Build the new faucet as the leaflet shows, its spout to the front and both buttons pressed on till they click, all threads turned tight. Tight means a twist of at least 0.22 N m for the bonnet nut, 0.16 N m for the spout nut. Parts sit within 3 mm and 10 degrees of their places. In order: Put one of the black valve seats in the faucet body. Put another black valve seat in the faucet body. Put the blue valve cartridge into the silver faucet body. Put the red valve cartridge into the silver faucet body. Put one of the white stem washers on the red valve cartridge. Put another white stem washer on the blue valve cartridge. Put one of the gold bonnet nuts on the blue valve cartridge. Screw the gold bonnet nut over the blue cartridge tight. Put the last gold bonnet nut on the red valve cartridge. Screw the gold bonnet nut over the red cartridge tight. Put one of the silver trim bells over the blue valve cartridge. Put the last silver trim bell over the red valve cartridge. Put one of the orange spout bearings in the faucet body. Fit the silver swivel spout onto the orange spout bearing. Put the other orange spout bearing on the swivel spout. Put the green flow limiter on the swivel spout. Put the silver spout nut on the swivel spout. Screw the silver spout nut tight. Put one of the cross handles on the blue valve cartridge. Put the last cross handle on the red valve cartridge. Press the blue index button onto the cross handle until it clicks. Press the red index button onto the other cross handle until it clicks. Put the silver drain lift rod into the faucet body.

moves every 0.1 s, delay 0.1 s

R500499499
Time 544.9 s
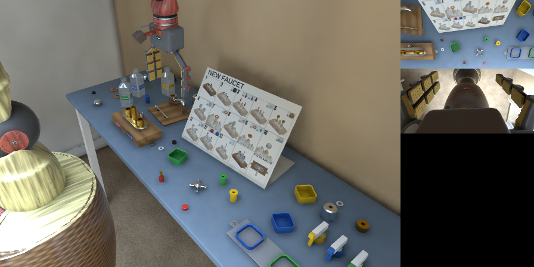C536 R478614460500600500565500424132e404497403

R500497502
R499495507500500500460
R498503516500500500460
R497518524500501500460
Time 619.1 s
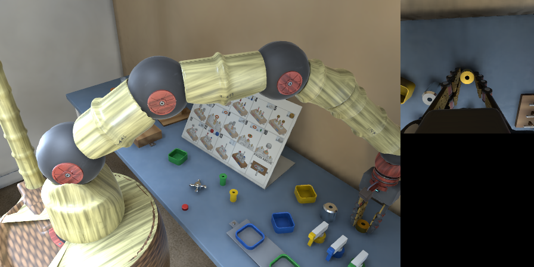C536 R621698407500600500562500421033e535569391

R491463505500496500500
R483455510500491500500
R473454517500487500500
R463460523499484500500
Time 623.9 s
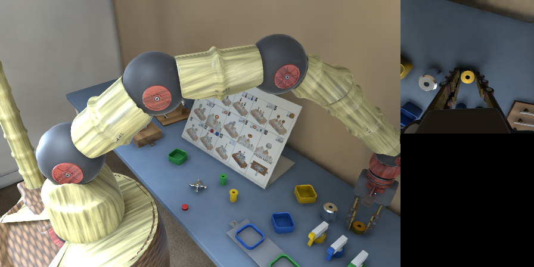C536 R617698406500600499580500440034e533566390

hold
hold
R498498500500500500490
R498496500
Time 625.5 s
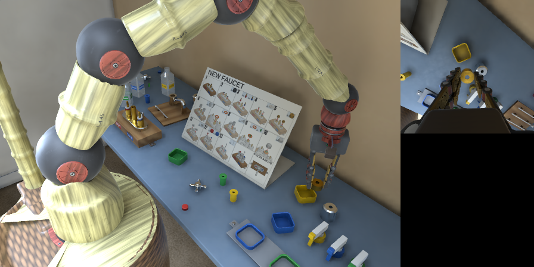C536 R585673427501600499597499477032e510536399

R449492533500484501500
R450491533501484501500
R450492533501484501500
R450492533501484501500
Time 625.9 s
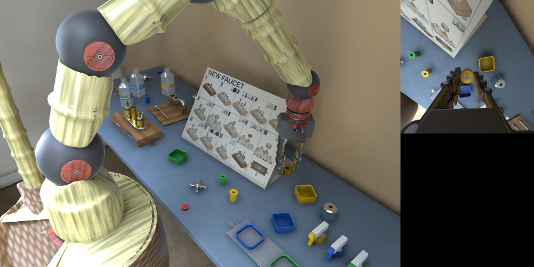C536 R565670441501600499600499500032e498528405

R450492532500484501500
R450492532500484501500
R450492533500484501500
R450492533501484501500
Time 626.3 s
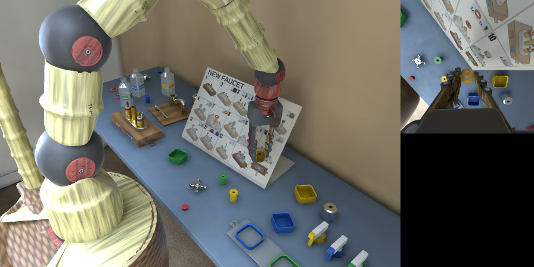C536 R545668454501600499598500522032e487523410

R451492532501483501500
R451492532501483501500
R451492532500484501500
R451492532500484501500
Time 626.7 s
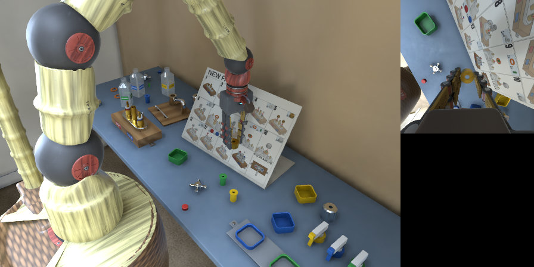C536 R525665468501600499590500544032e476520415

R451492532501484501500
R451492532501484501500
R451492532501484501500
R451492532501484501500
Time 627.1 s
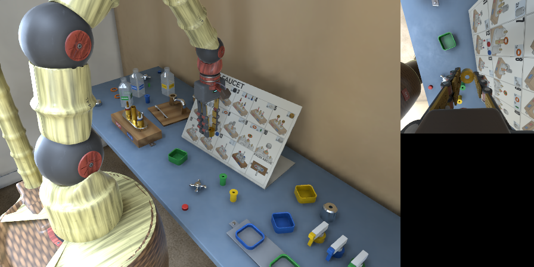C536 R505663481501600499578500563032e466518419

R451491533501484501500
R451491533500484501500
R451491533500484501500
R451492533501484501500
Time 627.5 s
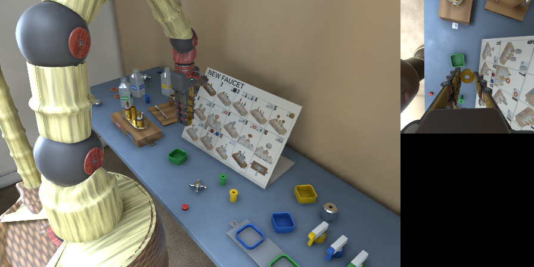C536 R485660494501600499562500578032e457517424

R451492533501484501500
R451492532501484501500
R451492532501484501500
R451493533501484501500
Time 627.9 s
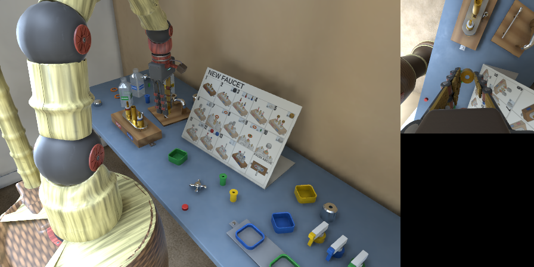C536 R463657509501600500540500591032e447519431

R451497533500484501500
R452503532500484501500
R459513527501485501500
R468520521501487501500
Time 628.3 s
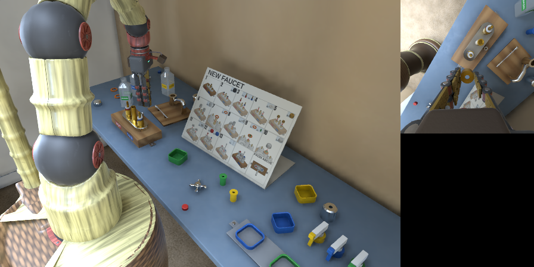C536 R446658521501600499522501598032e441522438

R481522511501492501500
R491518506
R498513500
R500507499501500500500
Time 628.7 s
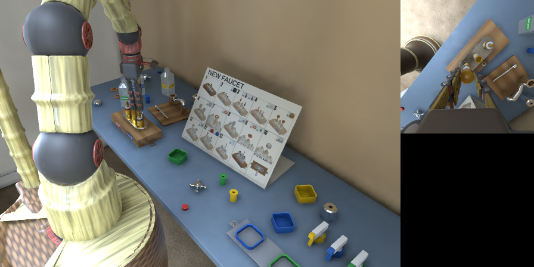C536 R439667526500600499512501599032e437528445

R500503499
hold
hold
hold
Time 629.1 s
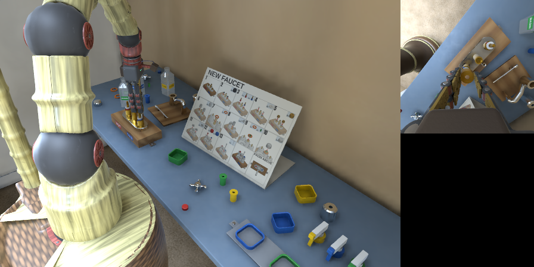C536 R439669526500600500512500599032e437529446

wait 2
R500498498
R501498497
hold
R501498497
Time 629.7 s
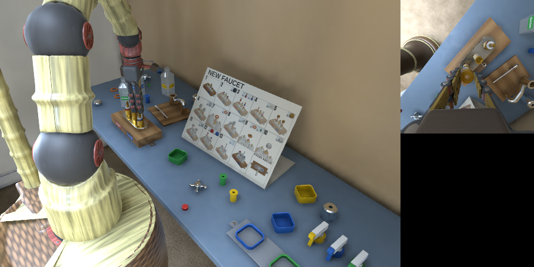C536 R439669525500600500512500599032e437529446

hold
hold
hold
R499504498
R499510497
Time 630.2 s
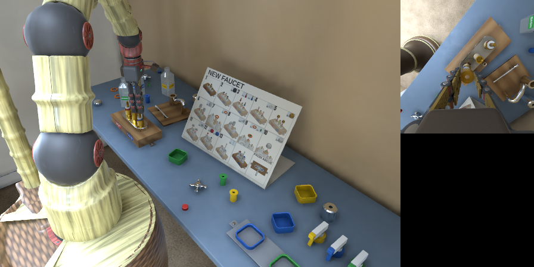C536 R439669525500600500512500599032e437529446

R499512497
R499509498
R499508499
R499509498
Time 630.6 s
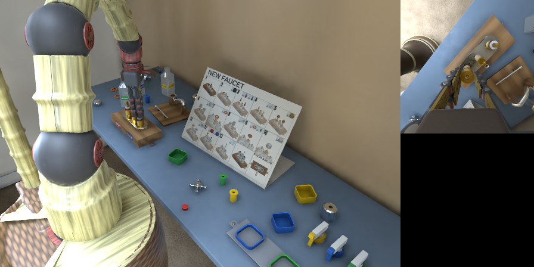C536 R439674525500600500512500599032e437531448

R500509499
R500509499
hold
R500501498
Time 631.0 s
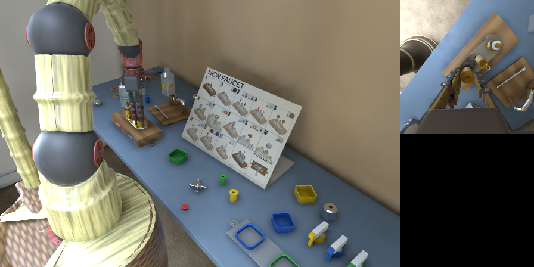C536 R439678525500600500512500599032e437534450

hold
hold
R500500498501522501500
R500500498501544501500
R500500498501557500500
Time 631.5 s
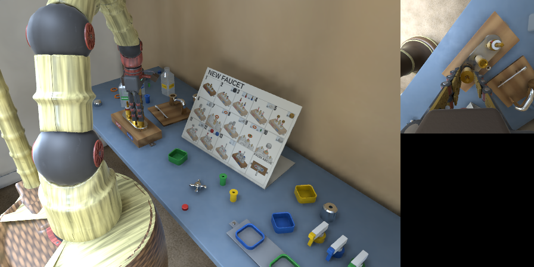C536 R439678525500600500530500595032e437534450

R500500498500558500500
R500500498500558500500
R500500498500558500500
R500500498500559500500
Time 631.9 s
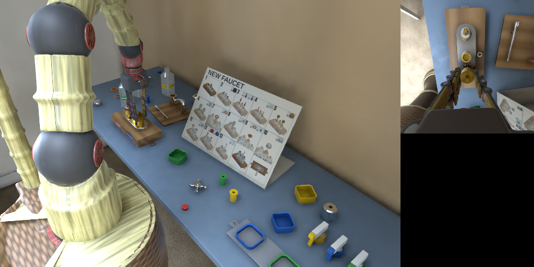C536 R439678525500600500584500554032e437534450

R500500498500559500500
R499500498500558500500
R499500498500558500500
R499500498500558500500
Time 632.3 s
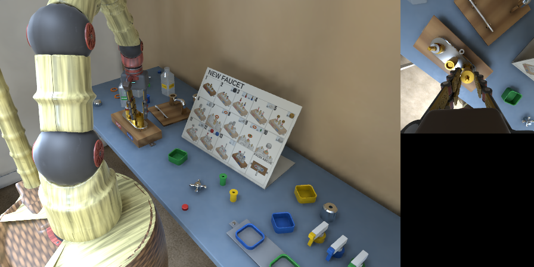C536 R439678525500600500597500478032e437534450

R499500498500559500500
R499500498500559500500
R499500498500559500500
R499500498500558500500
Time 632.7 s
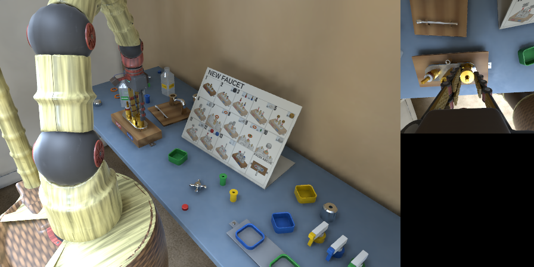C536 R439678525500600500552500414032e437534450

R499499498500558500500
R499499498500558500500
R499499499500559500500
R499499499500559500500
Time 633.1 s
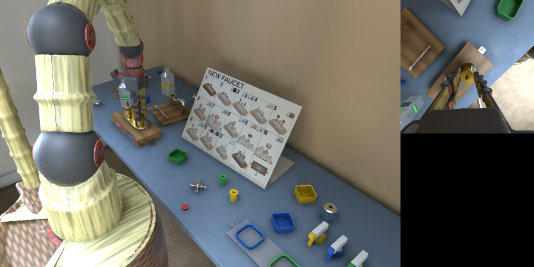C536 R439678525500600500475500403032e437534450

R499499499500558500500
R499499499500558500500
R499499499500555500510
R499499499500537500506
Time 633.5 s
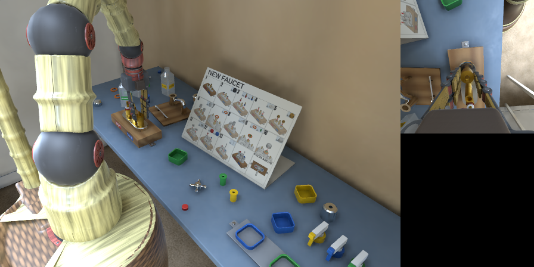C536 R439678525500600500413500451032e437534450

hold
hold
hold
R500498498
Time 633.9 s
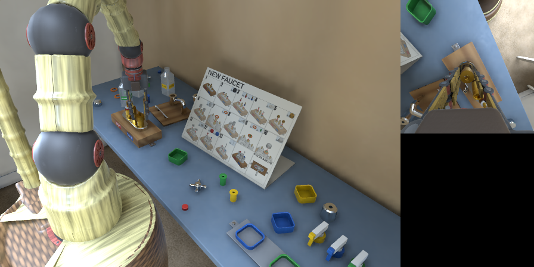C536 R439679525500600500402500481041e437534450

hold
hold
R500498499500497500500
R500498499500478500500
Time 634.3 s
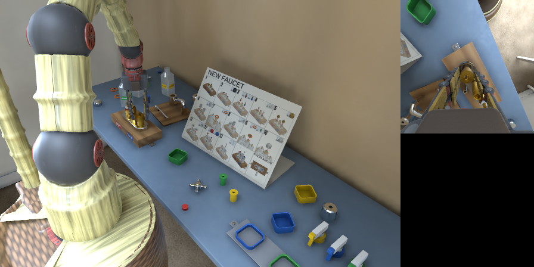C536 R439679525500600500402500481039e437534450

R500498499501456500500
R500498498501443500500
R500498498500441500500
R500498498500441500500
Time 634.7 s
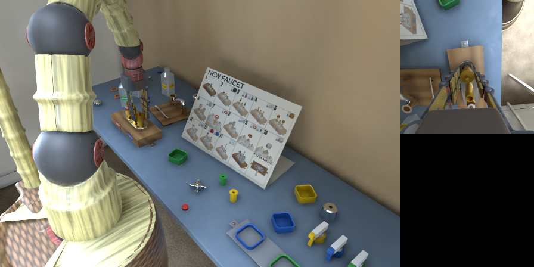C536 R439679525500600501423500436039e437534450

R499498499500441500500
R500498499500441500500
R500498499500441500500
R500499498500441500500
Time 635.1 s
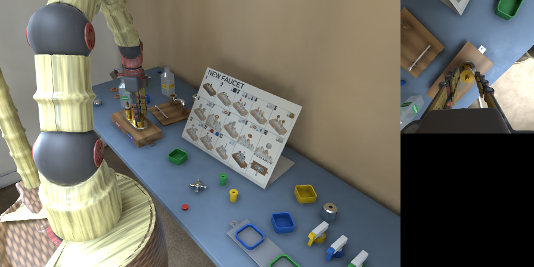C536 R439679525500600500494500400039e437534450

R500499498500440500500
R500498498500440500500
R500498499500441500500
R500498499500441500500
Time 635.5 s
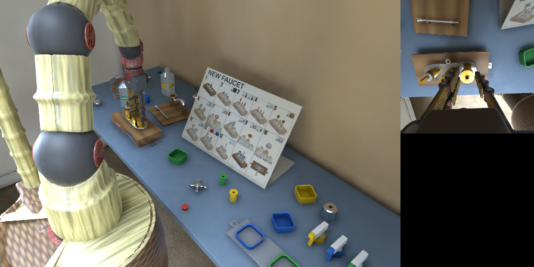C536 R439679525500600500569500428039e437534450

R500498499500441500500
R500498498500441500500
R500498498501441500500
R500498498501441500500
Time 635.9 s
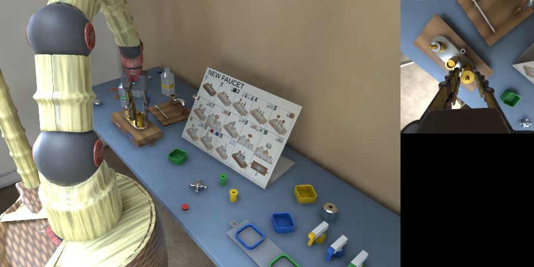C536 R439679525500600500599500512039e437534450

R500498499500441500500
R500498499500441500500
R500499499500440500500
R500498498500440500500
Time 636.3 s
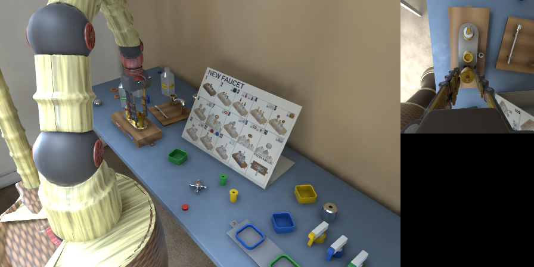C536 R439679525499600500567500574039e437534450

R500498498500441500500
R499498499501441500500
R499498499501441500500
R500498498500441500500
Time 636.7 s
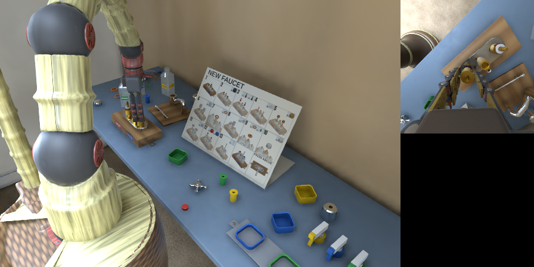C536 R439679525499600500491500600039e437534450

R500498498500441500500
R500498499500441500500
R500498499501444500500
R500498499501463500500
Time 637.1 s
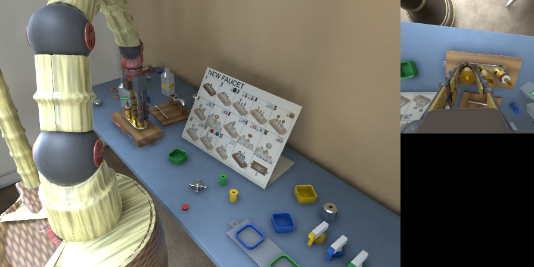C536 R439679525500600500421500561039e437534450

hold
R500498498500498500500
R500498498500500500462
hold
hold
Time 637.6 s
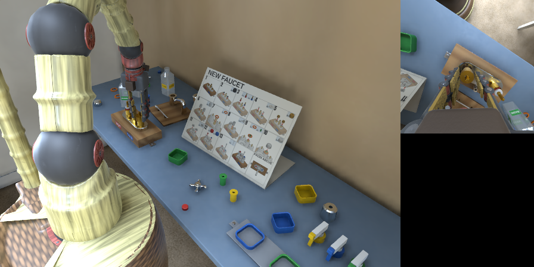C536 R439679525500600500405499532039e437534450

hold
hold
hold
hold
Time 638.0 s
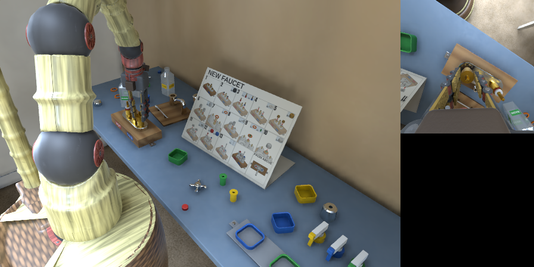C536 R439679525500600500405499532033e437534450

hold
hold
hold
R499498499500523500500
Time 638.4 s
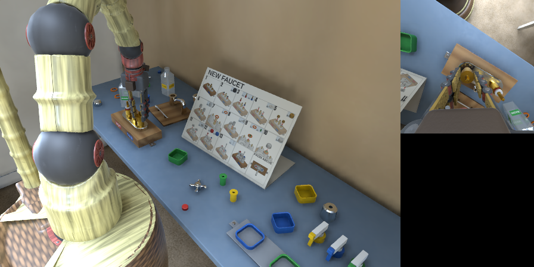C536 R439679525500600500405500532032e437534450

R499498499500546500500
R500498499500559500500
R500498499500560500500
R500498499500560500500
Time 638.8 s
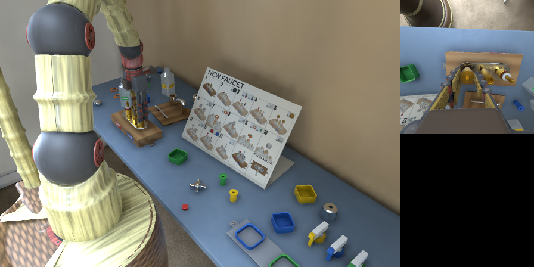C536 R439679525500600500441500580032e437534450

R500498499500559500500
R500498499500559500500
R500498499500559500500
R500498499500560500500
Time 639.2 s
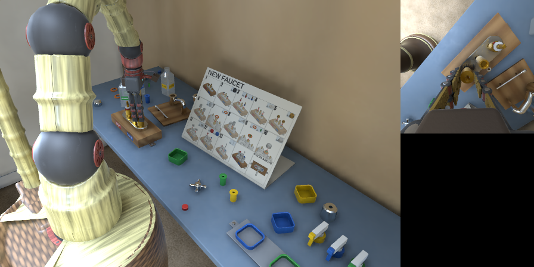C536 R439679525500600500519500598032e437534450

R500498498500560500500
R500498498500560500500
R500498498500559500500
R500498498500559500500
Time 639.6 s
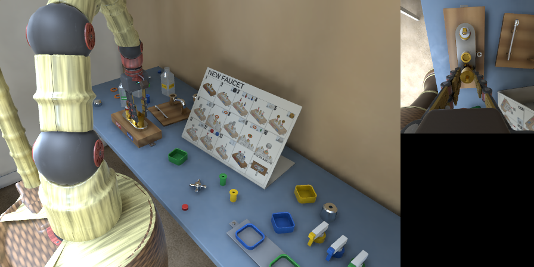C536 R439679525500600500585500553032e437534450

R499498498500559500500
R499498498500560500500
R499498498500560500500
R499497498500560500500
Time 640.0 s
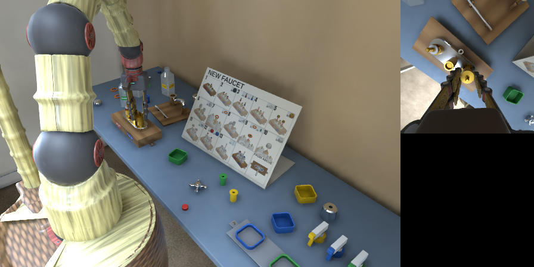C536 R439679525500600500596500473032e437534450

R499497498500559500500
R499497498500559500500
R499497498501560500500
R499497498500560500500
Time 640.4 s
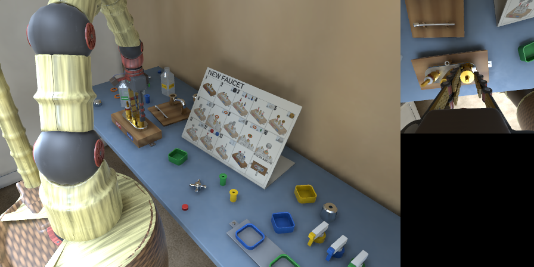C536 R439679525500600500546500411032e437534450

R499497498500559500500
R499497499500559500500
R499497499500560500500
R499497499501560500500
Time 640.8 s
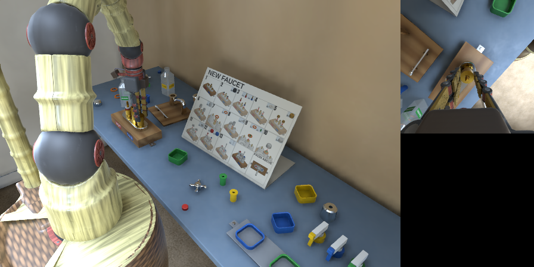C536 R439679525500600500466500406032e437534450

R499497499501559500500
R499497499500559500500
R499497499500556500510
R499497499501537500506
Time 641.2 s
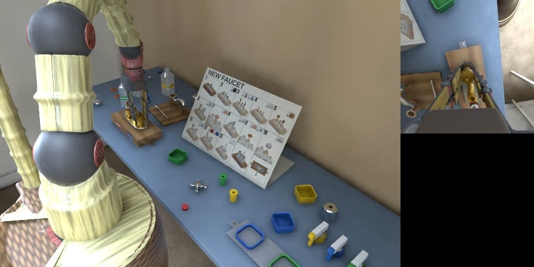C536 R439679525500600500408500461032e437534450

hold
R499497499500503500500
hold
hold
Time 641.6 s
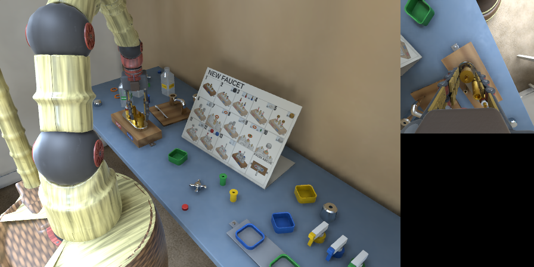C536 R439679525500600500401500483040e437534450

R501498499500496500500
R500498498501477500500
R500498498501456500500
R500498498500443500500
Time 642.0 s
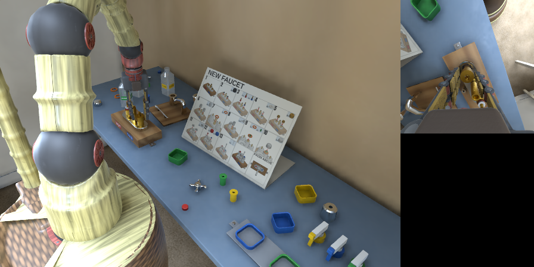C536 R439679525500600500407500464039e437534450

R500498499500441500500
R500498499500441500500
R500498498500441500500
R500498499500440500500
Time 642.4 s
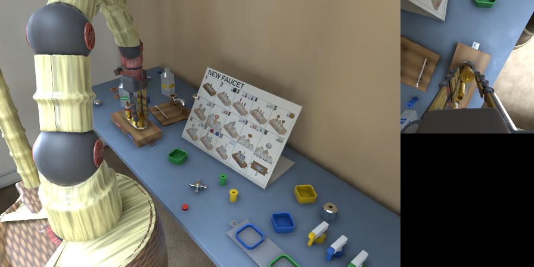C536 R439679525500600500462500408039e437534450

R500498499500440500500
R500498499500441500500
R500498498500441500500
R500498498500441500500
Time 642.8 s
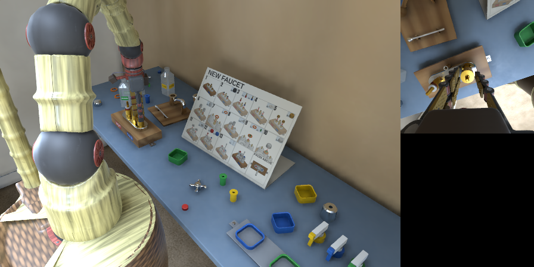C536 R439679525500600500542500409039e437534450

R500498498500441500500
R500498499500441500500
R500498499500441500500
R500498499500441500500
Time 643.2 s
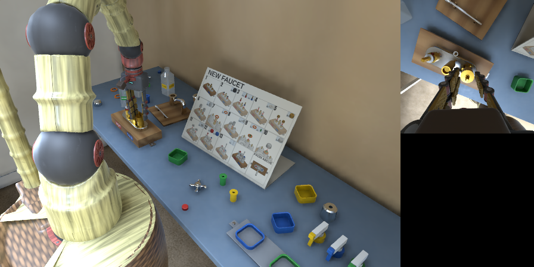C536 R439679525500600500595500469039e437534450

R500498498500441500500
R500498498500441500500
R500498498500440500500
R499498499501440500500
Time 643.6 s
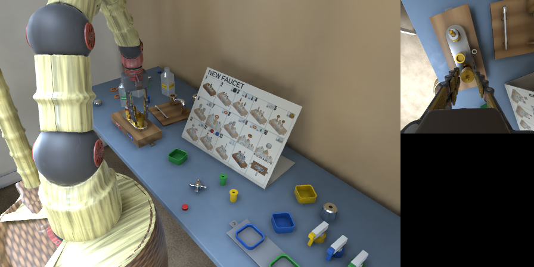C536 R439679525500600500587500549039e437534450

R499499499501441500500
R500499499500441500500
R500498499500441500500
R500498499500441500500
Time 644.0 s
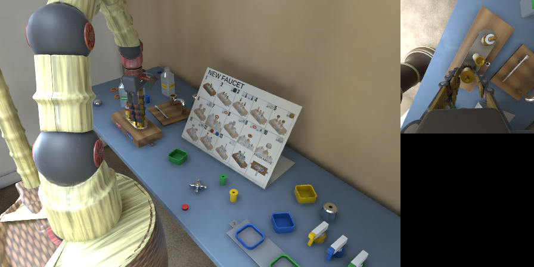C536 R439679525500600500523500597039e437534450

R500498498500441500500
R500498498500441500500
R500498499501441500500
R500498499501441500500
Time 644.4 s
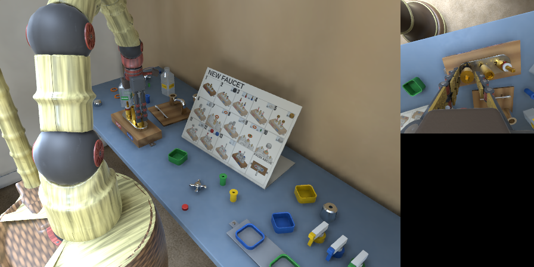C536 R439679525500600500445500583039e437534450

R500498498500444500500
R500498498500463500500
hold
hold
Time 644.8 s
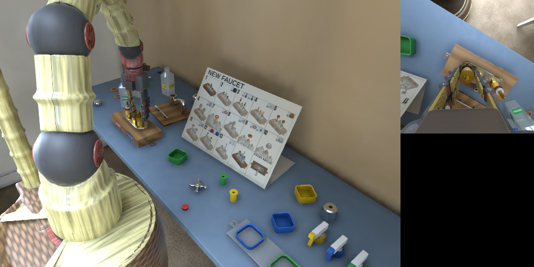C536 R439679525500600500406500535039e437534450

R500498499500500500462
hold
hold
hold
hold
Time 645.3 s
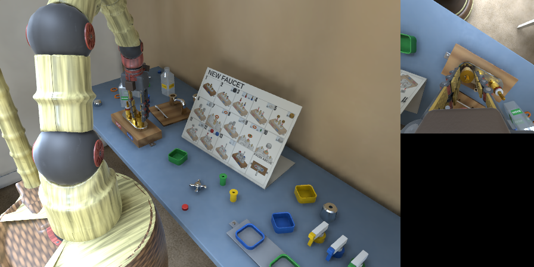C536 R439679525500600500406500534033e437534450

hold
hold
hold
hold
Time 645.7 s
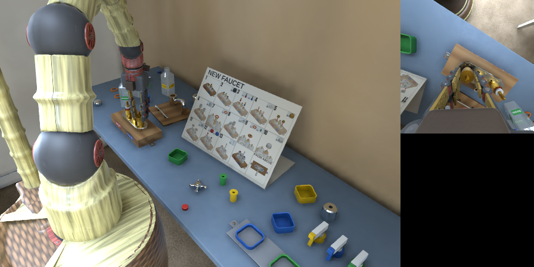C536 R439679525500600500406500534033e437534450

hold
R499498498500523500500
R499498498500546500500
R499498498500559500500
